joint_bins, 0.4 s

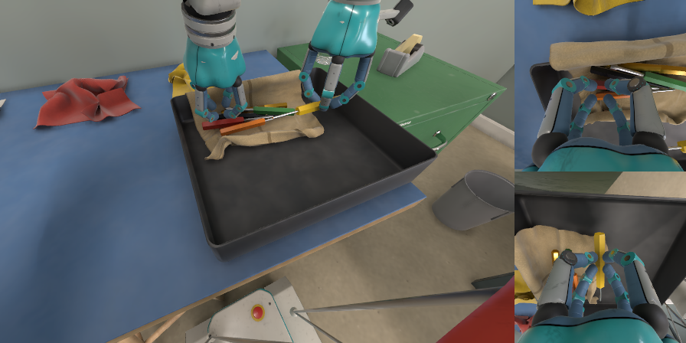R joints 49 62 -59 123 72 -88 -67, 360 -263 74, -1 0 -100, -70 71 1, 14, tips 0 -14 122, 13 0 123, 0 14 122, -15 0 122. L joints 80 -2 -81 63 -115 77 29, 451 -106 46, 23 -1 -97, 57 -81 14, 21, tips 0 18 121, 15 0 120, 0 -16 120, -16 0 120. Torso joints 467. Base. Head -26 52. Camera 145 -33 253, 56 -27 -78, -44 -90 0

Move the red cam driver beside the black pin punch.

128 128 128 128 128 128 128 1 128 128 128 128 128 128 128 128 128 128 128 128 125 132 125 133 126 126 130 57 128 132 131 135 128 132 128 121 132 121 128 132 128 128 128 128 128 128
